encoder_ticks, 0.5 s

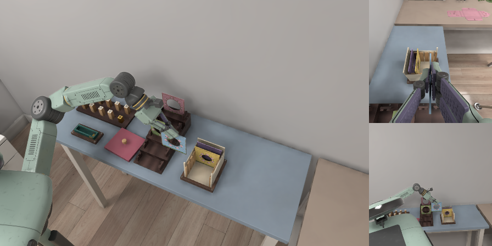R joints -5 111 64 93 53 67 15, 474 -495 1132, -29 -67 -68, -92 39 1, 3. Torso joints 582. Base. Camera -169 -607 1996, 62 7 -78, 6 -100 -4
1990,3312,2777,3103,2652,2815,2223,3,582,0,0,2048

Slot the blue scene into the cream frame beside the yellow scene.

2200,3301,2821,2929,2752,2827,2208,0,583,0,0,2048
